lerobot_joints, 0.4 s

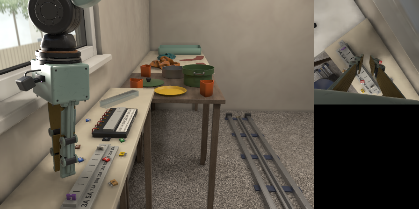R joints -9 57 74 4 45 -40, 994 174 44, 6 6 -100, 72 -69 0, 27. Torso joints 154. Camera 734 696 376, 7 -94 -33, -100 -7 -1
{"j1.pos": -9.2, "j2.pos": 57.3, "j3.pos": 73.6, "j4.pos": 4.3, "j5.pos": 45.2, "j6.pos": -39.8, "grip.pos": 15, "t1.pos": 154.0}

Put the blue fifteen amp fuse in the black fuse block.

{"j1.pos": -7.6, "j2.pos": 55.7, "j3.pos": 75.4, "j4.pos": 6.0, "j5.pos": 44.2, "j6.pos": -43.1, "grip.pos": 15, "t1.pos": 154.0}
